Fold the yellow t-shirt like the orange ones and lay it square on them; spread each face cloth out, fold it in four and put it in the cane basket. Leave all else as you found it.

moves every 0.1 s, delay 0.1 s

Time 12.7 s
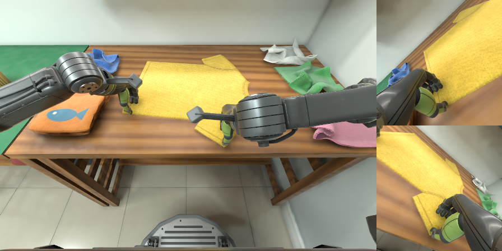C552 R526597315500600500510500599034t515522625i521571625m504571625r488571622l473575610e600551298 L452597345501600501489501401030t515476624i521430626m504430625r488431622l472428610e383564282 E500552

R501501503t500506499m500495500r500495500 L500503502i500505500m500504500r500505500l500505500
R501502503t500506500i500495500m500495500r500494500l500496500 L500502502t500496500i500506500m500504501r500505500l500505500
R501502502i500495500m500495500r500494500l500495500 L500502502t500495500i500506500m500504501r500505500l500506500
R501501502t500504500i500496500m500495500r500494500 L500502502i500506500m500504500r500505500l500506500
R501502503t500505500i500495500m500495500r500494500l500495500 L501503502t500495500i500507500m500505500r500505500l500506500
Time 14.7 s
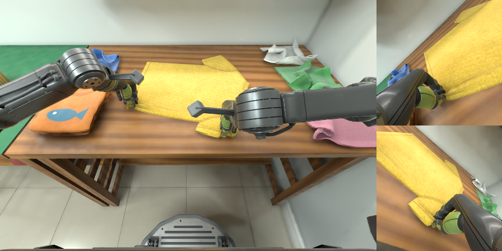C552 R527597319500600500510500599000t515540625i522551626m506551626r487547621l472549609e601551297 L452597348500600501489501401000t516461625i522448626m507449625r488452622l473451610e385564284 E500552

hold
Li496525487
hold
Li496526487
R500500500
R500495501 L501500500
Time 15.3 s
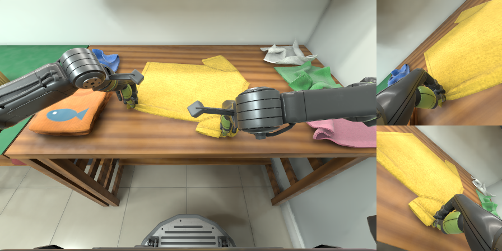C552 R527597319500600500510500599000t515540625i522551626m506551626r487547621l472549609e601551297 L452597348500600501489501401000t516461625i522448626m505450625r488452622l473451610e385564284 E500552

R500489503 L501497500m500510494
R501483505500501500500 L500494500499499501500
R501480507 L500491501
R501479509 L501491501499500500500
R502481510 L500492502
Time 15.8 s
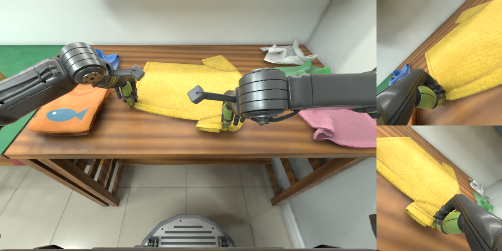C552 R527590322500600500511500599000t515540625i522551626m506551626r487547621l472549609e601547297 L452595348500600499490499401000t516461625i522448626m504451624r488452622l473451610e386563284 E500552

R502482513 L500491503
R502483515 L501491504
R502483516 L501493504
R503485516 L501494505
R503487517 L501494505
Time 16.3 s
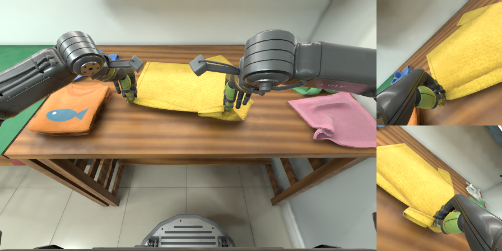C552 R528581330500600500511500599000t515540625i522551626m506551626r487547621l472549609e601543296 L452591351500600499489499401000t516461625i522448626m504451624r488452622l473451610e387561286 E500552

R502488518500500501500 L501494505
R502488518498500501500 L501495506498500500500
R502489519497500500500 L501496506496500501500
R503491520496500500500 L501497507495500501500
R503492520495500501500 L501497508495500501500
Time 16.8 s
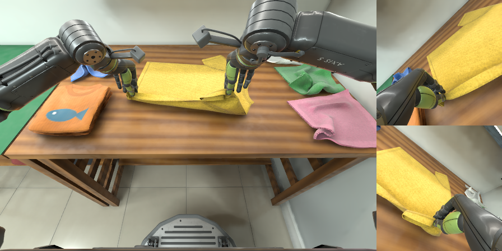C552 R529575340500600496511504599000t515540625i522551626m506551626r487547621l472549609e600541297 L453589354499600495489495401000t516461625i522448626m504451624r488452622l473451610e389560289 E500552

R503493519494500501500 L501497507495500501500
R502494515495500501500t506542475 L501497505495500500500
R502496511497500501500 L501498504496500500500
R501497507498500500500
L501499500499500500500
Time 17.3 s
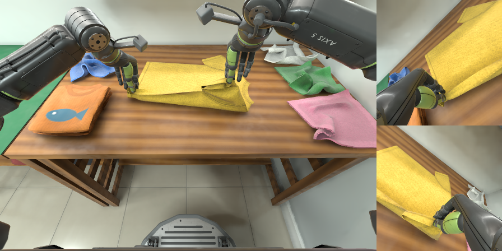C552 R530573348498599487511514598000t515541625i522552626m506551626r487547621l472549609e597540298 L453589357499599486490486402000t516461625i522448626m504451624r488452622l473451610e394558293 E500552

hold
hold
hold
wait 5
R501499504499500500500 L500498500499500501500
R502500510 L500498502497500501500
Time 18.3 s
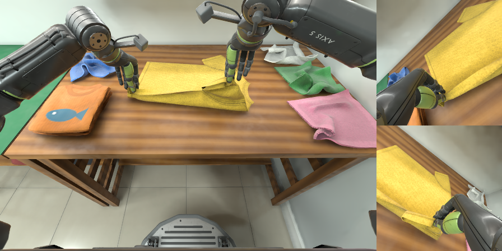C552 R530573349498599486511514598000t515541625i522552626m506551626r487547621l472549609e596539299 L453589357499599485489485402000t516461625i522448626m504451624r488452622l473451610e394558293 E500552

R502502515498500501500 L501498504496500501500
R502503519497500501500 L501498504494500501500
R502504520497500500500 L501498504494500501500
R502505520497500500500 L500499505494500501500
R502506519497500500500 L500499506493500501500
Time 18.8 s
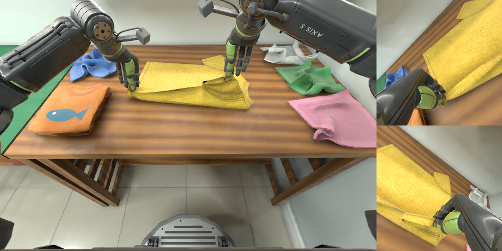C552 R531574357498598481511519598000t515541625i522552626m506551626r487547621l472549609e592540301 L453588359497597477490477403000t516461625i522448626m504451624r488452622l473451610e398557296 E500552

R503506518497500501500 L501499506493500501500
R503507518497500501500 L501500506493500501500
R503509518497500500500 L501501506493500501500
R502512517497500500500 L501503507493500501500
R502513516497500501500 L501504507493500501500
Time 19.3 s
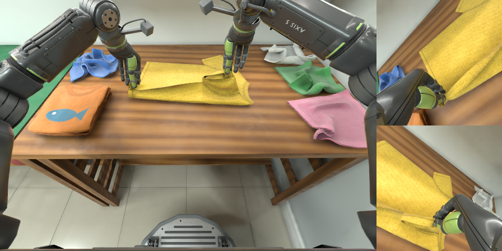C552 R532578368497597475511526596000t515541625i522552626m506551626r487547621l472549609e586542304 L453589362495593464490464407000t516461625i522448626m504451624r488452622l473451610e405555301 E500552

R502514515496500501500 L501504507492500501500
R502514514496500500500 L501504507493500501500
R501515513497500500500 L501504506493500501500
R501515512497500500500 L501504506493500501500
R501514510497500500500 L501504506494500501500
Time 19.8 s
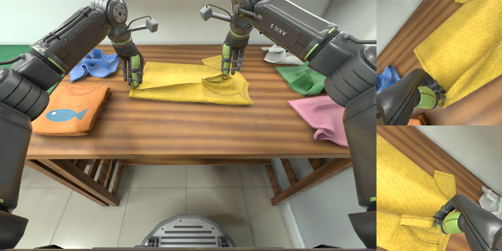C552 R533587376496594467510533594000t515541625i522552626m506551626r487547621l472549609e578545307 L454591366494587451491450414000t516460625i522448626m504451624r488452622l473451610e415553306 E500552

R502513508498500500500 L500504504496500501500
R501510505498500500500 L500503502497500500500
R500506503 L500502501498500500500
R500502501 L500500501
hold
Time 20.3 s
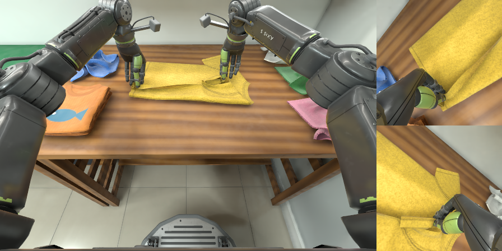C552 R533593380496593463510537592000t515541625i522552626m506551626r487547621l472549609e572548309 L454594368494582444491443418000t516460625i522448626m504451624r488452622l473451610e422553308 E500552

R501499499 L501499499500500500500
hold
hold
hold
R500494495 L500497497
R499489491 L499495494
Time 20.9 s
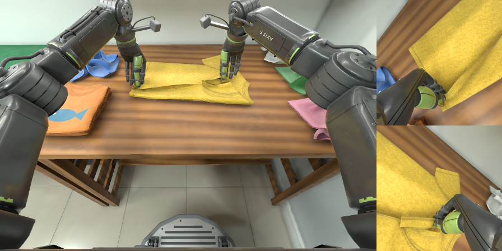C552 R534594380496593463510537592000t515541625i522552626m506551626r487547621l472549609e572548309 L454594368493582443491443418000t516460625i522448626m504451624r488452622l473451610e423553308 E500552

R499486487 L499494492
R498486486 L499494491499500500500
R499489487499500501500 L499496492
R499493490 L500497493e494497498
L500499494499500499500
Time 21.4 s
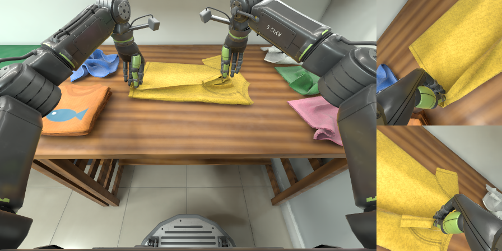C552 R533588375496593463510537592000t515541625i522552626m506551626r487547621l472549609e577545308 L454591365493582443491443419000t516460625i522448626m504451624r488452622l473451610e419553307 E500552

R500500498499500500500 L500499495
R500506500497500500500 L500502496497500500500
R500510501495500500500 L500503497496500501500
R500510501496500500500 L500504498497500501500
R500508501497500501500 L500503498
